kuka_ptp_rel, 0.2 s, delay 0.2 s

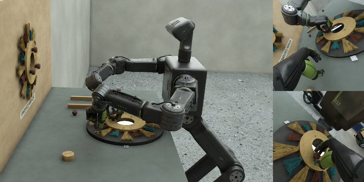R joints 89 0 -93 71 124 -103 -113, 368 47 904, 0 0 -100, -99 -14 0, 21, tips 15 29 124, 25 65 126, 6 64 126, -10 40 66, -21 39 60. L joints 82 72 -76 103 115 -70 -47, 431 277 943, 0 0 -100, -27 96 0, 34, tips 15 -22 125, 24 -71 125, 6 -71 125, -10 -40 66, -21 -39 60. Torso joints 363. Base. Camera 382 1677 1580, -7 -95 -31, -100 6 6

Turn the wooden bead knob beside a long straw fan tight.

R: PTP_REL {A1 0.27, A2 8.38, A3 -0.74, A4 10.10, A5 -1.52, A6 16.29, A7 20.99}
R: GRIP(5.4)
R: SET_thumb({thumb_x 1.4, thumb_y 9.3, thumb_z -2.3})
R: SET_index({index_x -0.7, index_y -5.0, index_z -0.8})
R: SET_middle({middle_x 0.0, middle_y -4.9, middle_z -1.4})
R: SET_ring({ring_x 0.1, ring_y 0.0, ring_z -2.2})
R: SET_little({little_x 0.5, little_y 0.0, little_z -1.1})
L: PTP_REL {A1 -0.23, A2 0.12, A3 -0.10, A4 0.06, A5 -0.03, A6 0.27, A7 -0.22}
L: GRIP(34.0)
SET_torso({t1 2.0})
